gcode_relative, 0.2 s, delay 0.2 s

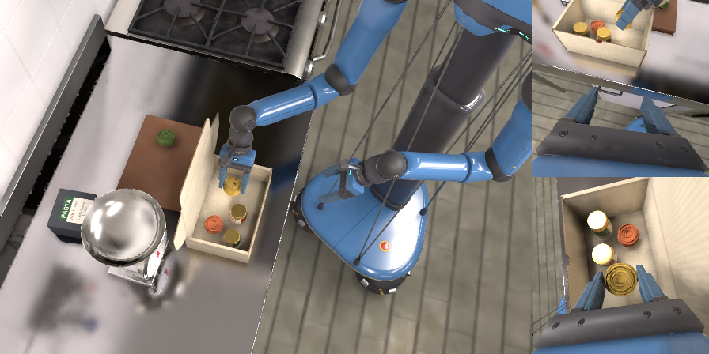R 567 -261 977, 44 27 -86, 52 -85 -1, 55. L 390 -63 1020, 45 -50 -74, -80 -60 -8, 76. Base. Camera 1022 232 2469, -33 -27 -90, -71 70 5

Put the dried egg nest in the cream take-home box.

T1 G91 G1 X5.6 Y-2.0 Z-23.6 A-0.1 B0.2 C-0.2 S54.0
